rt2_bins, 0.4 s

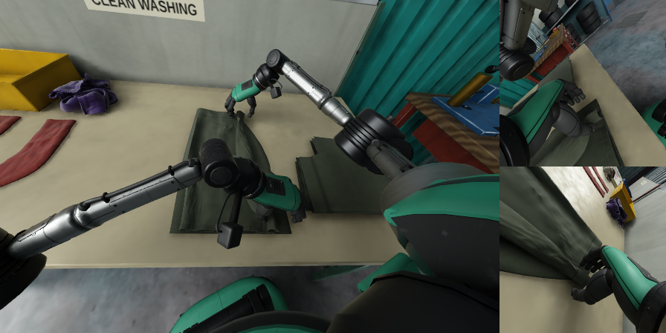R 675 -280 851, 18 -8 -98, 34 94 -1, 51, tips 15 14 124, 21 80 125, 4 80 125, -13 80 122, -27 82 109. L 258 -197 854, -6 -15 -99, 39 91 -16, 55, tips 15 -12 125, 21 -82 125, 4 -82 125, -13 -82 122, -27 -84 110. Base. Head -26 40. Camera 161 -37 1224, 55 -33 -77, -43 -90 9

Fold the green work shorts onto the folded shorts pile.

0 128 127 128 123 131 128 119 128 128 128 128 128 128 128 128 128 128 128 128 128 128 128 128 127 128 122 130 128 109 128 128 128 128 128 128 128 128 128 128 128 128 128 128 128 128 128 128 128 128
